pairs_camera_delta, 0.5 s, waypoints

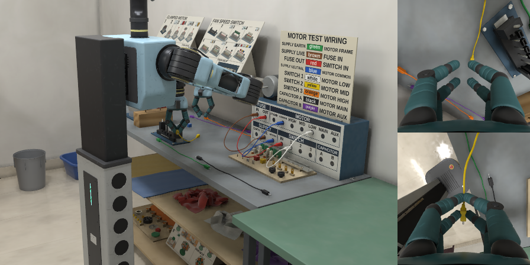R -85 -15 1875, 0 96 27, 99 -4 15, 0, tips 18 -4 130, 19 5 130, -19 10 131, -19 -12 131. L 20 -88 2193, -1 96 27, -98 -5 17, 13, tips 18 14 131, 19 -15 131, -19 -14 131, -19 14 131. Base. Camera 1437, 1 -96 -27

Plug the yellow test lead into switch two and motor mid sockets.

R: position x=-1 y=+0 z=+1 rotation rx=-0.1 ry=-0.1 rz=+0.1 thumb thumb_x=+0 thumb_y=+23 thumb_z=-15 index index_x=+0 index_y=-34 index_z=-26 middle middle_x=+0 middle_y=-37 middle_z=-27 ring ring_x=+0 ring_y=+38 ring_z=-27 | L: position x=-30 y=-1 z=+4 rotation rx=-0.1 ry=+8.7 rz=+2.3 grip=+1 thumb thumb_x=+0 thumb_y=+1 thumb_z=+0 index index_x=+0 index_y=+0 index_z=+0 middle middle_x=+0 middle_y=+0 middle_z=+0 | base forward=+0 left=+0 turn_left=+0.0
